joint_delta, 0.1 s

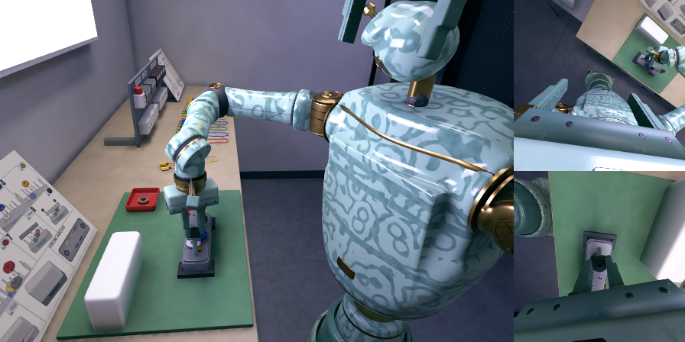R joints 97 48 -93 113 -125 104 121, 446 -208 136, 0 1 -100, 100 1 0, 23. L joints 171 22 -102 81 -91 145 -173, 298 108 594, 17 0 -99, 0 -100 0, 110. Torso joints 328. Base. Camera 594 389 631, -40 -78 -48, -90 44 4

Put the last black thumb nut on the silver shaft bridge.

R476502529498478523679512 L500499500499500500500500 B500500500
